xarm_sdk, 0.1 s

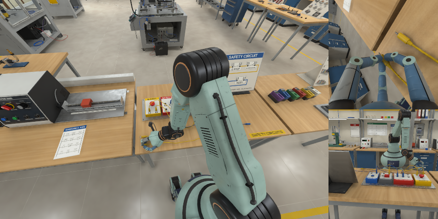R 283 291 34, 0 74 -67, 1 -67 -74, 8, tips 0 -11 143, 12 4 143, -12 4 144. Base. Camera 45 199 716, 58 -8 -81, -14 -99 0
arm.set_servo_cartesian([282.5, 291.0, 33.7, -132.3, -0.4, 0.2])
arm.set_gripper_position(47)
arm.move_thumb(0.0, -10.5, 142.6)
arm.move_index(12.1, 3.8, 143.2)
arm.move_middle(-11.9, 3.6, 143.5)
base.move(0.0, 0.0, 0.0)

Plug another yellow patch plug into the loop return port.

arm.set_servo_cartesian([282.6, 290.9, 45.5, -132.3, -0.4, 0.3])
arm.set_gripper_position(0)
arm.move_thumb(0.0, -9.9, 142.2)
arm.move_index(5.2, 3.1, 140.3)
arm.move_middle(-4.8, 3.0, 140.4)
base.move(0.0, -0.1, 0.0)
